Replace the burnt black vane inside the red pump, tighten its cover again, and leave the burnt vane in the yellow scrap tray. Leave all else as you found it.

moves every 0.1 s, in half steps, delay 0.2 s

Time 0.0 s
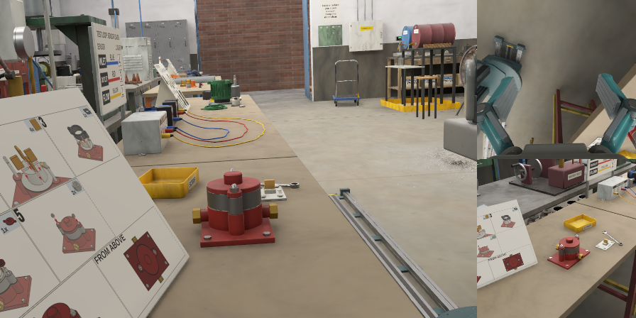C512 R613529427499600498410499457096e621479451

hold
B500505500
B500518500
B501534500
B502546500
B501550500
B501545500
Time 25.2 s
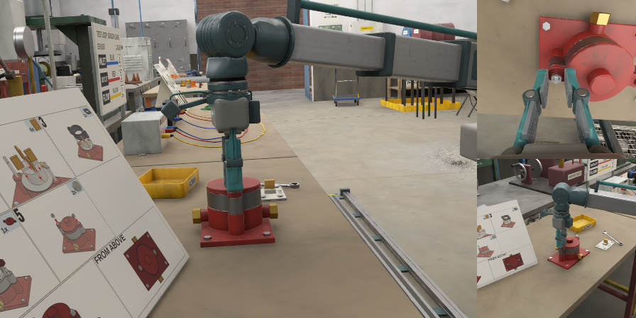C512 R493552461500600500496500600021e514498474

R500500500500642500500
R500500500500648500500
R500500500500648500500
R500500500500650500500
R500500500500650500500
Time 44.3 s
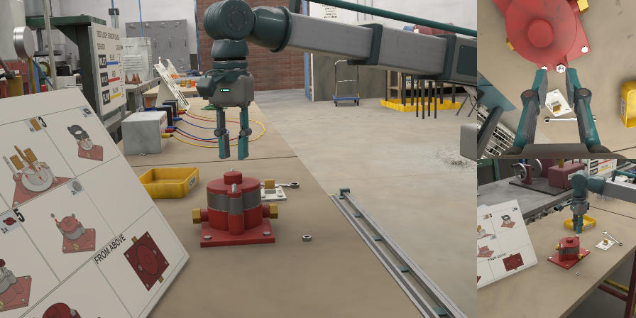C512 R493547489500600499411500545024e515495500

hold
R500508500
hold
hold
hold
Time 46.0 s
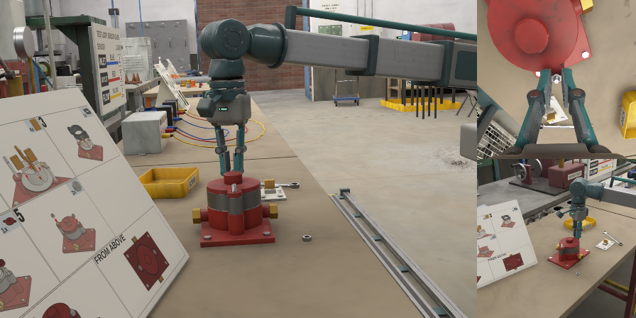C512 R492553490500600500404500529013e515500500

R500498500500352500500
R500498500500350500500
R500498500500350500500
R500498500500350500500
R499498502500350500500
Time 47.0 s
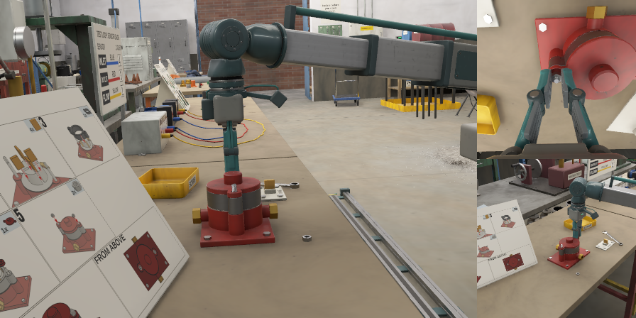C512 R492553490501600500524500403013e514499500

R500498500500350500500
R499498502500350500500
R499498502500350500500
R499498502500350500500
R499498502499350502500
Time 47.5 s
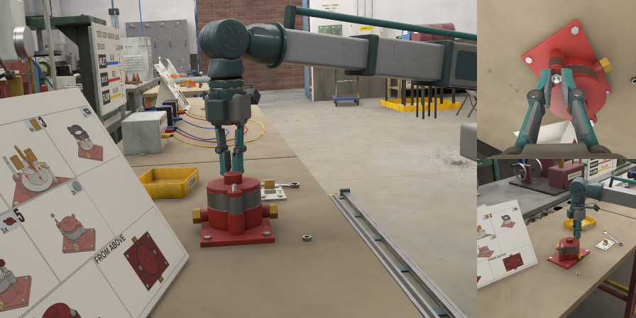C512 R492553490501600500596500471013e514499500

R500498500499348502500
R500498500499348502500
R499498502500350500500
R499498502500358500500
R499498502500370500500
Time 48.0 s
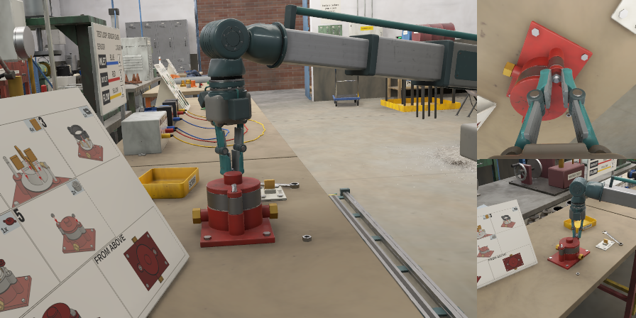C512 R492553490500600500580500560013e515499500

R499498502500392500500
R499498502500420500500
R500498500500446500510
R500498500499470502509
hold
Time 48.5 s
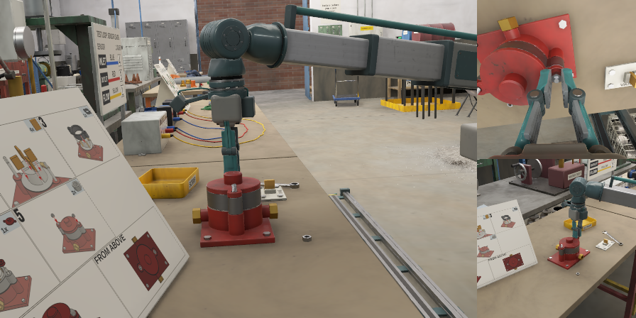C512 R492553490500600500505500600013e515499500

hold
R500500500500498500500
hold
hold
hold
hold
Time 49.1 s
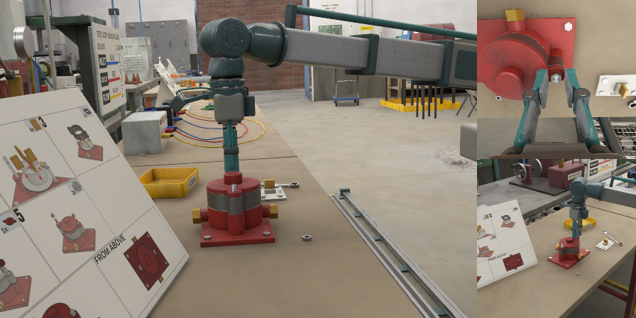C512 R492552490500600500495500600022e515499500

hold
R500502500500532500500
R500500500500566500500
R500500500500604500500
R500500500500628500500
R500500500500642500500
R500500500500646500500
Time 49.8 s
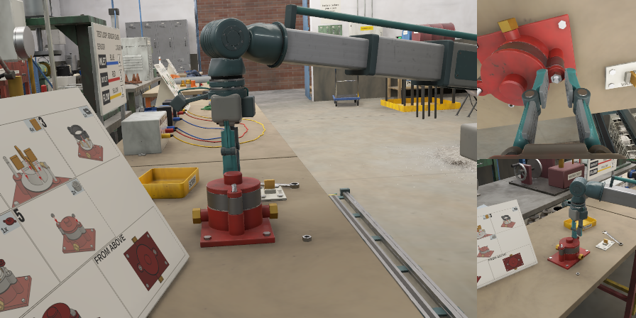C512 R492552490500600500531500595022e515499500

R500500500500648500500
R500500500500650500500
R500500500500650500500
R500500500500650500500
R500500500500650500500
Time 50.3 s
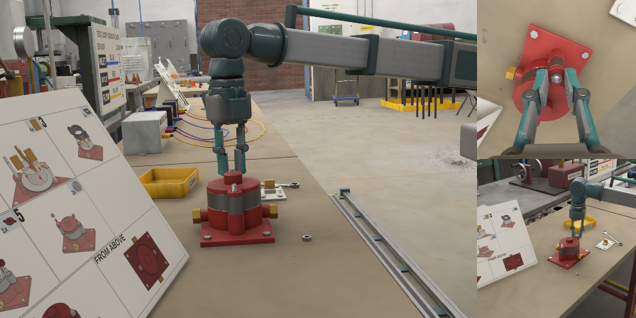C512 R492552490500600500597500524022e515499500

R500500500500650500500
R500500500500650500500
R500500500500650500500
R500500500500650500500
R500500500500650500500
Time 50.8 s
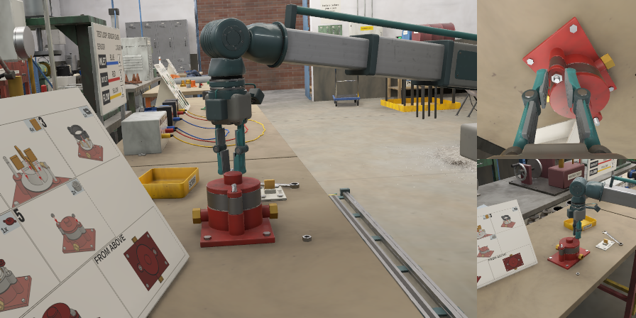C512 R492552490500600500571500429022e515499500

R500500500500650500500
R500500500500650500500
R500500500500650500500
R500500500500650500500
R500500500500650500500
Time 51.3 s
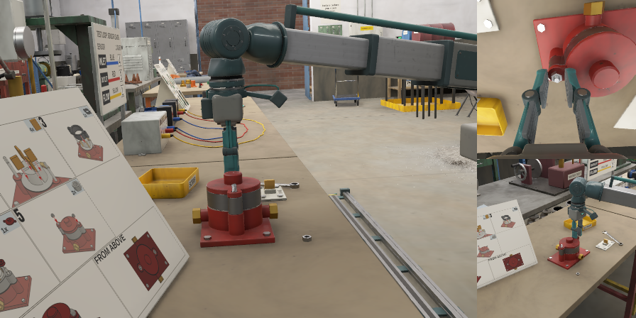C512 R492553490500600501486501401022e515499500

R500500500499650502500
R500500500499650502500
R500500500499648502500
R500500500500636500500
R500500500500620500500
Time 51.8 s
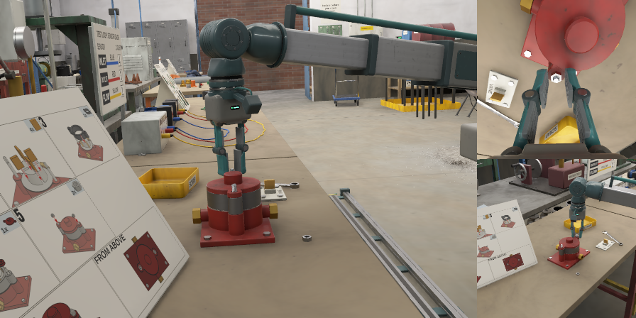C512 R492553490500600500404500471022e515499500

R500500500500592500500
R500500500500566500486
R500500500500540500500
R500500500500522500500
hold
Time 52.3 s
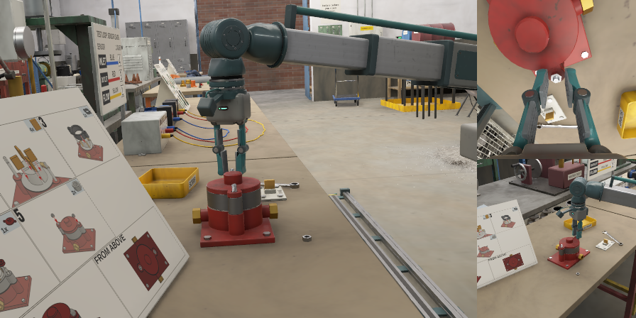C512 R492553490500600500407500537022e515499500

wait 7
R499500502
hold
hold
R499500502500468500500
R499500502500434500500
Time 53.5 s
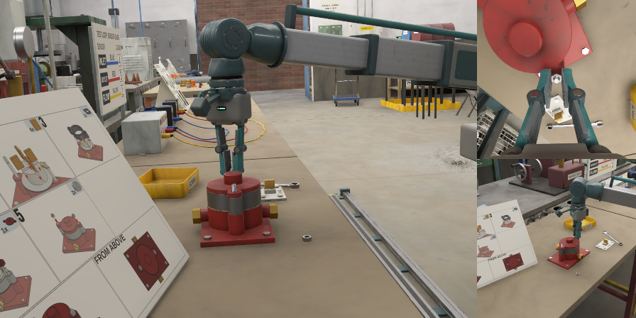C512 R492553490500600500411500546013e515499500

R499500502500396500500
R499500502500372500500
R499500502500358500500
R499500502500352500500
R499500502500350500500
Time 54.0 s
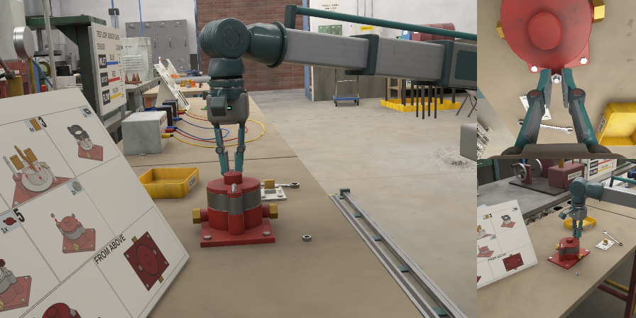C512 R492553490500600500400500502013e515499500

R499498502500350500500
R499498502500350500500
R499498502500350500500
R499498502500348500500
R499498502500348500500
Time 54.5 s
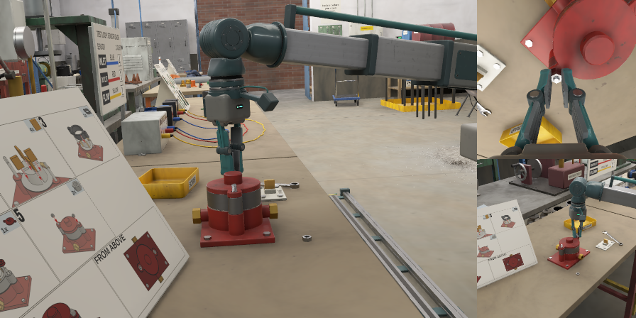C512 R492552490500600500454500411013e514499500

R499498502500348500500
R499498502500350500500
R499498502500350500500
R499498502500350500500
R499498502500348500500
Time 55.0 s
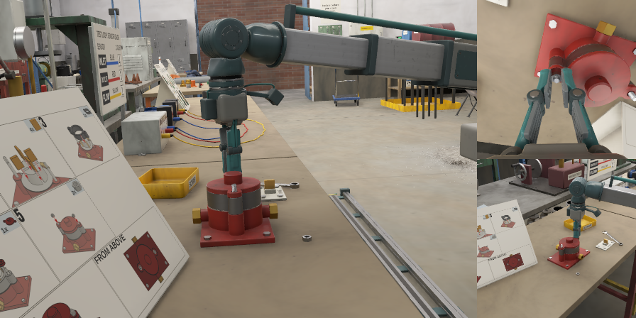C512 R492552490501600500544500410013e514499500

R499498502500348500500
R499498502500348500500
R499498502499348502500
R499498502499350502500
R499498502499350502500
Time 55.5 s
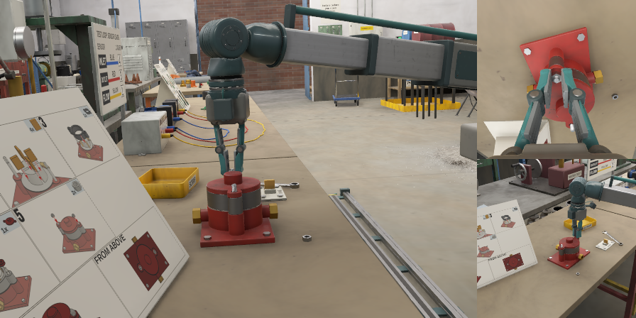C512 R492552490501600500600499502013e514499500

R499498502500350500500
R499498502502350501500
R499498502502362501500
R499498502500378500500
R499498502500406500500
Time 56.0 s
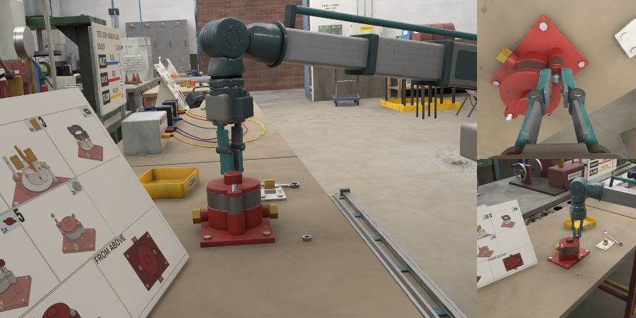C512 R492552490500600500551500586013e515499500

R499498502500432500510
R499498502500458500508
hold
R499500502500490500500
hold
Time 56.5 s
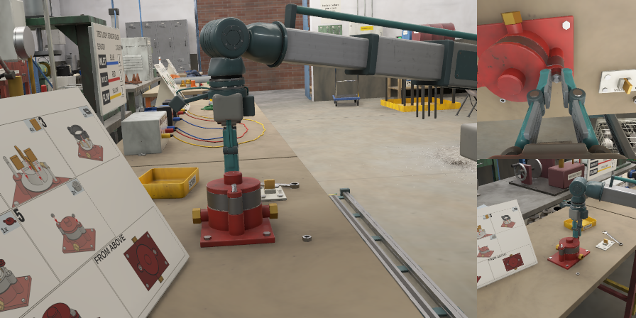C512 R492552490500600500498500600019e514499500

hold
hold
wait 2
R500500500500532500500
R500500500500566500500
R500500500500604500500
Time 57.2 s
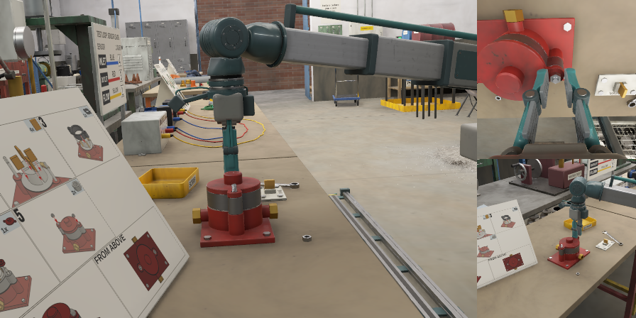C512 R492552490500600500496500600021e514499500

R500500500500626500500
R500500500500640500500
R500500500500646500500
R500500500500650500500
R500500500500650500500
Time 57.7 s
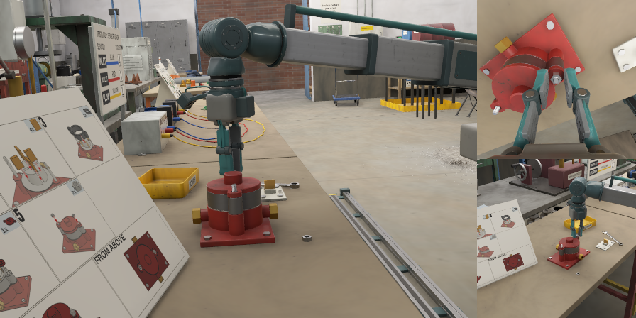C512 R492552490500600500557500582021e514499500

R500500500500650500500
R500500500500650500500
R500500500500650500500
R500500500500650500500
R500500500500650500500
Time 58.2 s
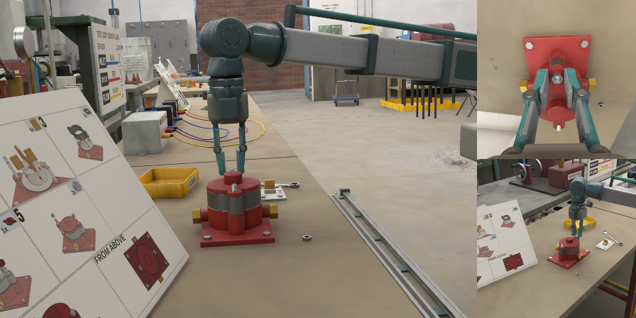C512 R492552490500600500599500483021e514499500

R500500500500650500500
R500500500500650500500
R500500500500650500500
R500500500500650500500
R500500500500650500500
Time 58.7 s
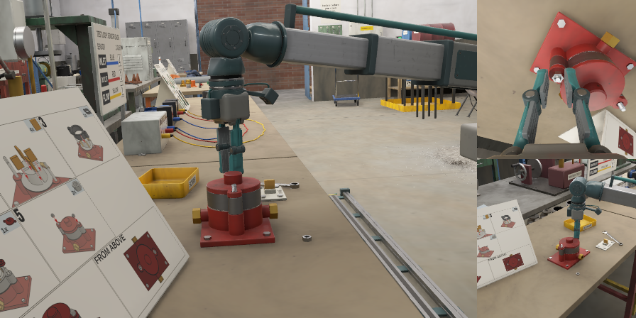C512 R492552490500600500536500407021e514499500

R500500500500650500500
R500500500500650500500
R500500500500650500500
R500500500500650500500
R500500500499650502500
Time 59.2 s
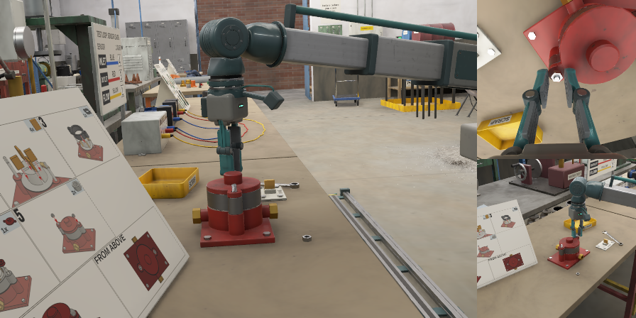C512 R492552490500600500447500415021e514499500

R500500500499646502500
R500500500499636502500
R500500500500620500500
R500500500500594500500
R500500500500566500486
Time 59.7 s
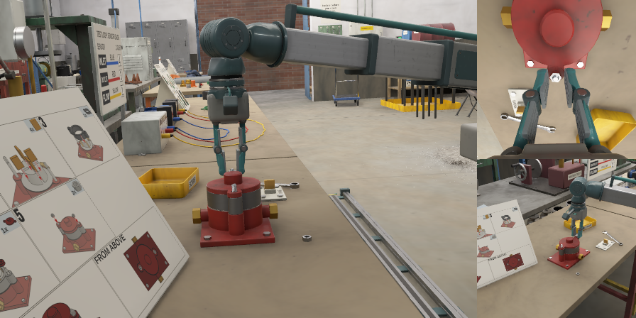C512 R492552490499600500400499508021e515499501

R500500500500540500500
hold
R497500500500510500500
hold
hold
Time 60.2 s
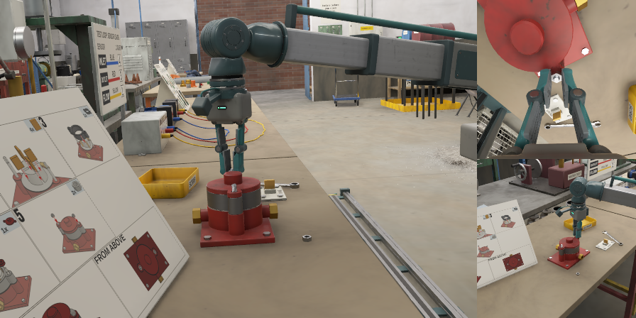C512 R492552490500600500410500545013e515499500

hold
hold
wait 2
R497498500499466502500
R497498500499432502500
R497498500500394500500
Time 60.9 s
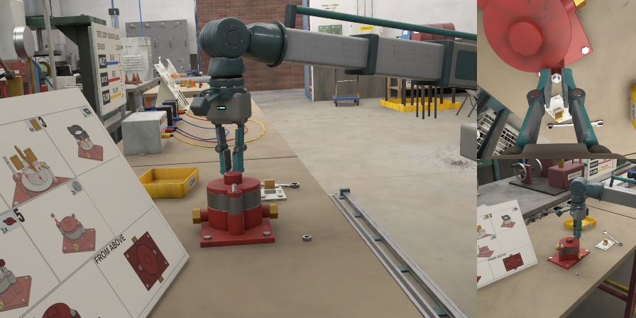C512 R492552490500600500411500546013e515499500

R497498500500372500500
R499498502500358500500
R499498502499352502500
R499498502499348502500
R499498502500348500500
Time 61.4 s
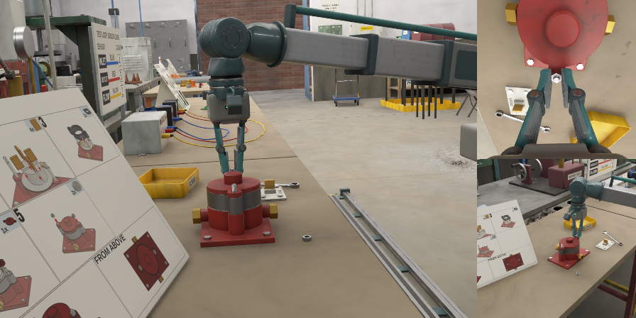C512 R492552490500600500407500463013e515499501

R499498502502350501500
R499498502502350501500
R499498502502350501500
R499498502500350500500
R499498502500350500500
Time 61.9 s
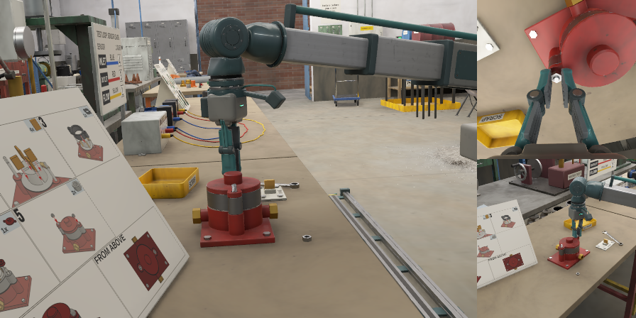C512 R492552490500600500484500401013e514499500

R500498503500350500500
R500498503500350500500
R500498503502350501500
R500498503502350501500
R500498503502350501500
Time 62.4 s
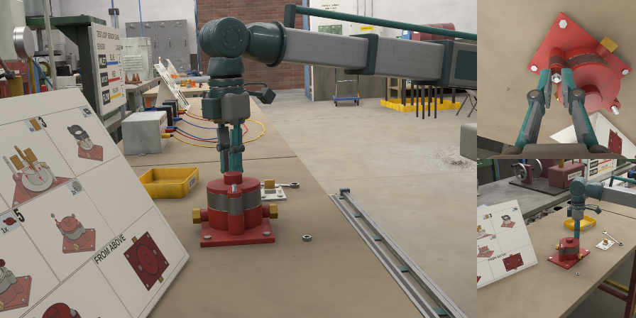C512 R492552490500600500570499428013e514499500

R500498503500350500500
R499498504500352500500
R499498504500352500500
R497498503502350501500
R497498503502350501500
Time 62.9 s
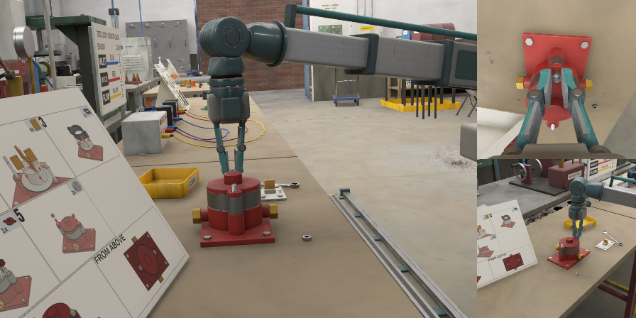C512 R492552490500600500595500532013e515499500

R497498503502352501500
R497498503500364500500
R497498503500380500500
R497498503500408500500
R497498503500434503510
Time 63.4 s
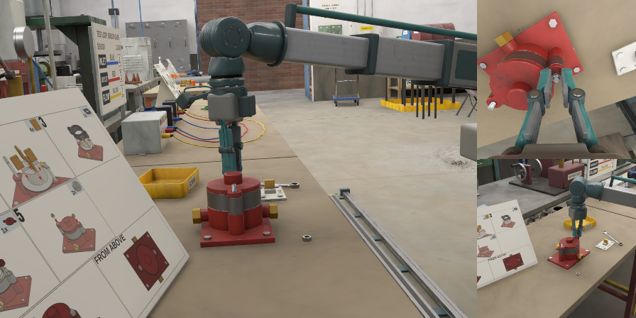C512 R492552490500600500527500596013e515499500

R497498503500460503509
R497498503499478502500
R499500502500490500500
hold
hold
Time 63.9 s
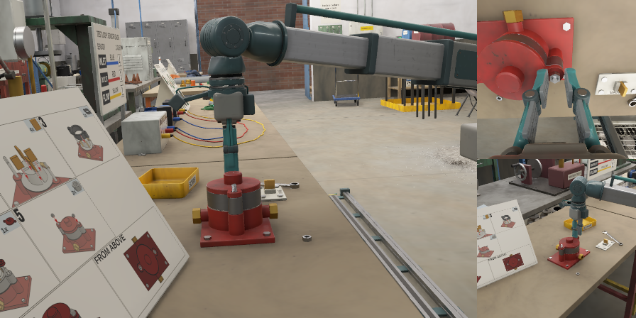C512 R492552490500600500496500600022e515498501

R500500500
hold
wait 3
R500500500500532500500
R500500500500566500500
R500500500500604500500
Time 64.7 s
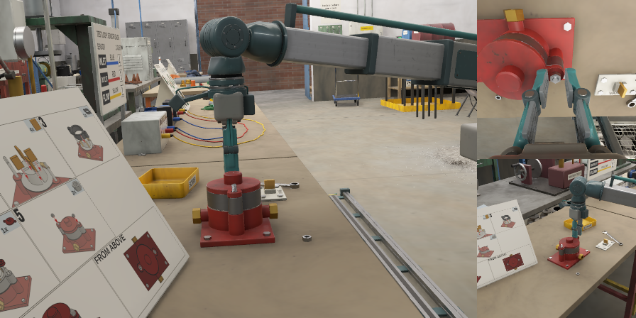C512 R492552490500600500498500600022e515499500

R500500500500628500500
R500500500500642500500
R500500500500648500500
R500500500500648500500
R500500500500650500500
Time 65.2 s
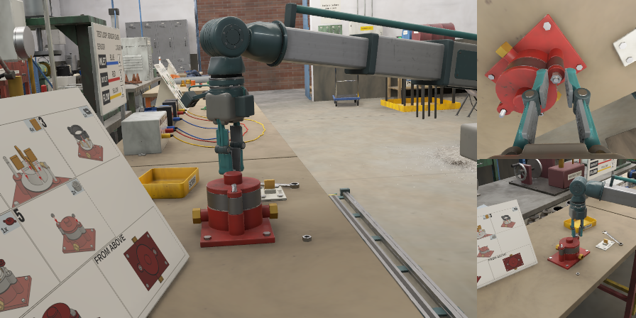C512 R492552490500600500573500568022e515499500

R500500500500650500500
R500500500500650500500
R500500500500650500500
R500500500500650500500
R500500500500650500500
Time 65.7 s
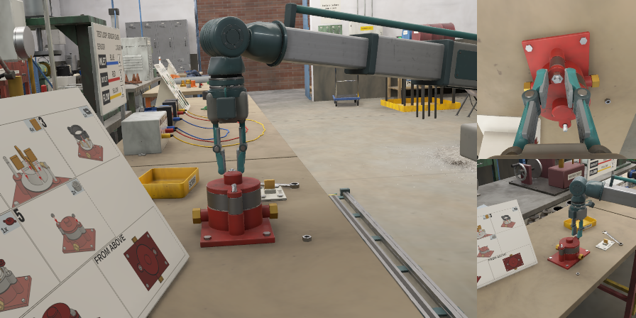C512 R492552490500600500596500473022e515499500

R500500500500650500500
R500500500500650500500
R500500500500650500500
R500500500500650500500
R500500500500650500500
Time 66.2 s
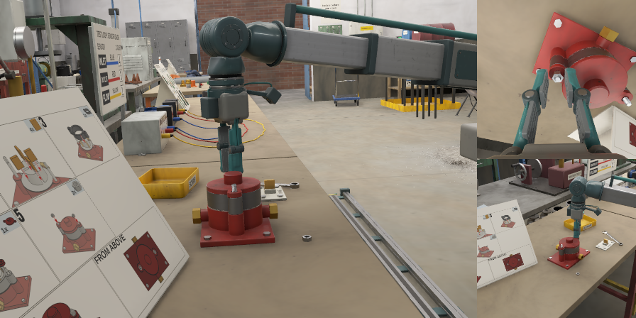C512 R492552490500600500526500403022e514499500

R500500500500650500500
R500500500500650500500
R500500500500650500500
R500500500499650502500
R500500500499650502500
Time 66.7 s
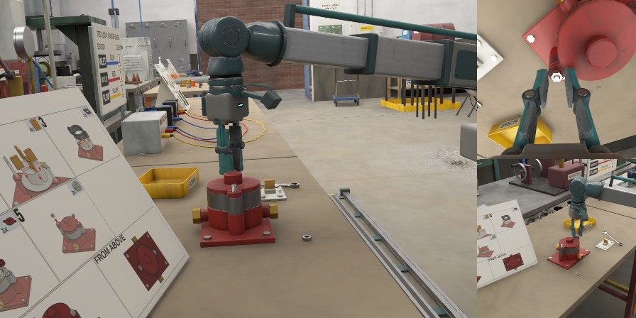C512 R492552490500600500431500428022e514499500

R500500500500646500500
R500500500500636500500
R500500500500620500500
R500500500500594500500
R500500500500566500486
